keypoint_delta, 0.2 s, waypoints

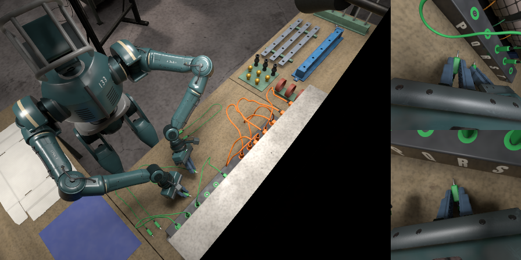R -152 1119 315, 47 86 -17, -33 0 -94, 13. L -113 1067 411, 36 78 -51, -29 -42 -86, 11. Base. Camera 1134, -8 86 50, 100 9 0

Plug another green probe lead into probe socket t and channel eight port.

R500502497495500489503500512 L500501499503504510497494491 B500500500
